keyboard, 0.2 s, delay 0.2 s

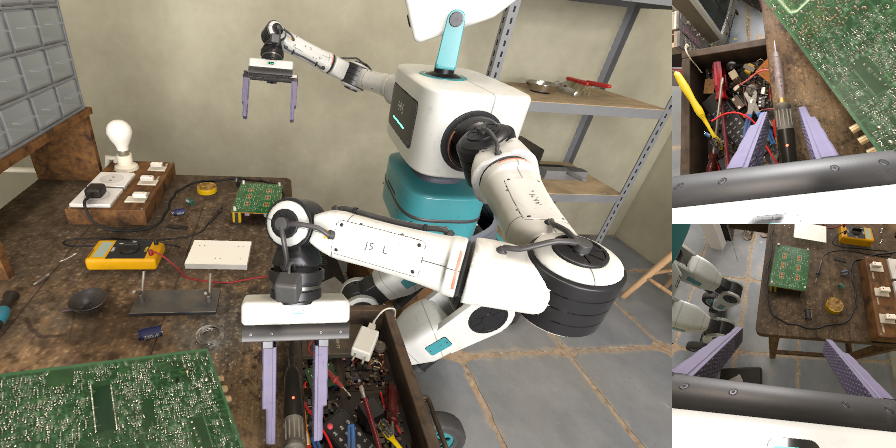R -172 319 1129, 3 79 -61, -100 0 -6, 126. L -11 469 277, 6 87 -50, -99 0 -13, 46. Base. Camera 486, 5 51 86, 100 -9 0

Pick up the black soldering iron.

L> x34
